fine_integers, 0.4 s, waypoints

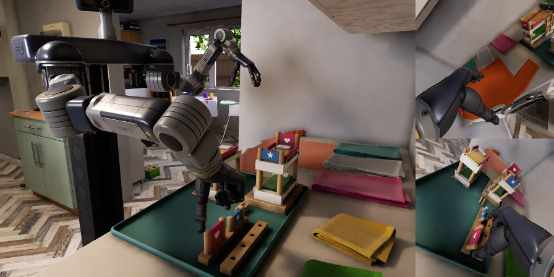R 629 -242 89, 0 1 -100, 1 100 1, 59, tips 15 -3 125, 15 97 126, 6 44 74, -10 40 66, -22 39 59. L 351 454 311, 0 0 -100, -100 0 0, 96, tips 15 12 123, 21 -106 124, 4 -106 125, -13 -107 122, -28 -104 102. Base. Camera 888 -669 374, -53 81 -25, 84 54 -1
62908,-24226,8868,176,31409,82,5880,1484,-335,12468,1504,9700,12581,585,4390,7428,-989,4024,6593,-2162,3911,5925,35061,45389,31079,22224,-22189,-33,9600,1506,1199,12309,2108,-10569,12422,399,-10624,12529,-1253,-10686,12156,-2815,-10440,10221,0,0,0

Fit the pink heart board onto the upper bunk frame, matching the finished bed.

63063,-24732,6436,18,31382,-39,5867,1490,-336,12466,1508,9719,12578,586,4391,7439,-996,3974,6646,-2144,3911,5931,35001,45375,31099,22225,-22193,-30,9600,1505,1199,12309,2108,-10569,12422,399,-10624,12529,-1253,-10686,12156,-2815,-10440,10220,-6,-2,-2
